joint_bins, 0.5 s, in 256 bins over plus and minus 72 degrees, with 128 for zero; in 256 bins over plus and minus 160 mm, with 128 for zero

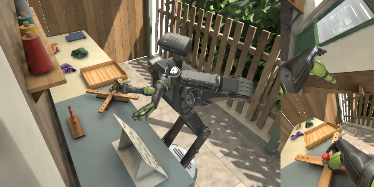R joints -15 13 13 127 -45 -96 132, 303 -504 115, 59 -56 -58, -69 -72 1, 15, tips 15 27 124, 15 68 125, 6 45 63, -10 43 56, -22 42 51. L joints 5 129 30 118 -112 63 1, 486 334 648, 97 -26 -2, -24 -91 33, 96, tips 15 12 123, 21 -106 124, 4 -106 125, -13 -107 122, -28 -104 102. Torso joints 457. Base. Camera 735 892 1151, -36 -71 -60, -88 47 -2

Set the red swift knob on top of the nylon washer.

127 128 128 127 128 129 129 0 128 128 128 128 128 128 128 128 128 128 128 128 128 128 128 128 128 128 128 128 128 128 255 128 128 128 128 128 128 128 128 128 128 128 128 128 128 128 128 128 128 128
